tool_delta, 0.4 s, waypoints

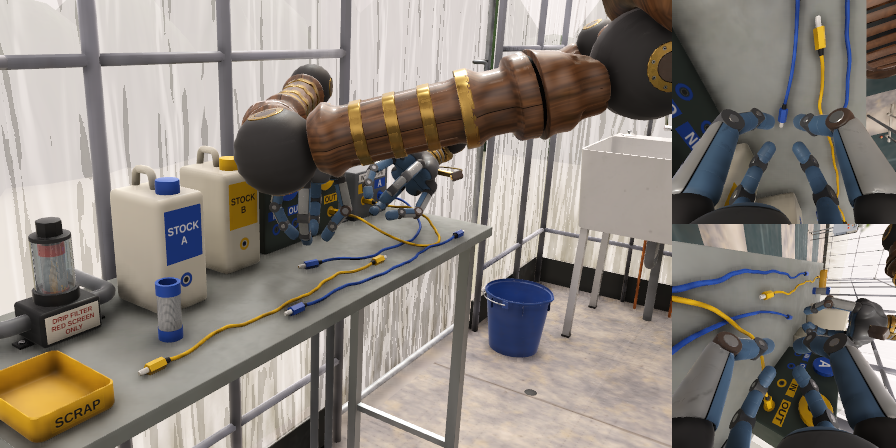R 107 367 1386, -64 43 -64, -72 -64 28, 44, tips 0 -32 179, 32 0 178, 0 32 179, -31 0 179. L -44 383 1219, 0 100 0, 99 0 -14, 44, tips 0 32 179, 32 0 179, 0 -32 179, -32 0 179. Base. Camera 462, 1 29 96, 100 -2 0

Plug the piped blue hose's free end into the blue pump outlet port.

R500500500500500500499t500501500i499500500m500499500r500500499 L502496546500500521499t500500500i500500500m500500500r500500500 B500500500
